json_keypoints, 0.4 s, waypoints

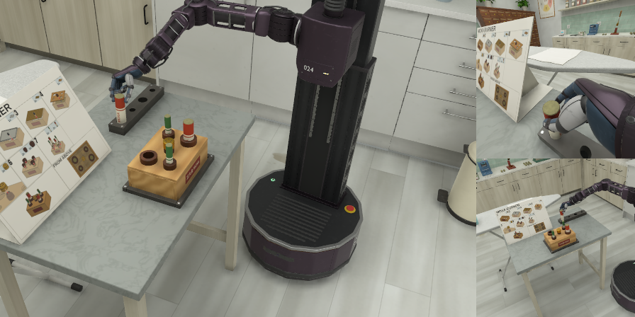R 544 -499 112, 65 27 -71, 38 -93 0, 16, tips 13 19 105, 12 57 106, 5 36 62, -8 34 56, -18 32 50. Base. Camera 1599 446 996, -70 -34 -63, -47 88 5
{"arm": {"points": [466.5, -530.8, 197.8, 537.7, -482.1, 112.5, 551.2, -515.2, 112.4], "thumb": [12.5, 18.5, 104.9], "index": [12.3, 57.4, 106.1], "middle": [5.5, 36.3, 62.4], "ring": [-8.5, 33.7, 55.5], "little": [-17.7, 32.5, 50.0]}, "base": [0.0, 0.0, 0.000]}

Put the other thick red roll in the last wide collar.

{"arm": {"points": [466.1, -531.5, 200.8, 540.2, -490.1, 115.4, 547.8, -508.6, 115.4], "thumb": [13.5, 31.5, 101.9], "index": [14.3, 44.4, 102.1], "middle": [5.5, 36.5, 57.9], "ring": [-8.5, 33.7, 52.3], "little": [-16.7, 32.6, 47.8]}}
